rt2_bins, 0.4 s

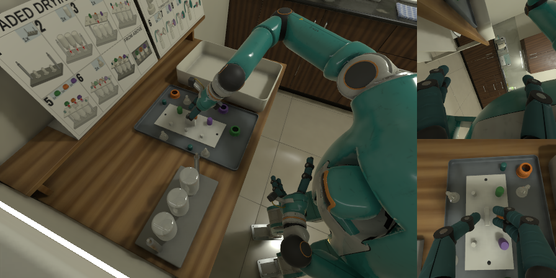R 471 -379 83, 48 -26 -84, -48 -88 0, 21, tips 0 -19 146, 12 19 147, -12 18 146. L 159 -140 45, -31 -94 -12, -40 1 92, 126, tips 0 75 145, 12 -74 147, -12 -74 147. Base. Camera 472 116 630, -8 -56 -82, -100 8 4

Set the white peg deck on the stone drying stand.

0 128 128 119 127 127 126 213 128 128 128 128 128 128 128 128 128 128 128 128 128 128 128 0 128 128 128 128 128 128 128 128 128 128 128 128
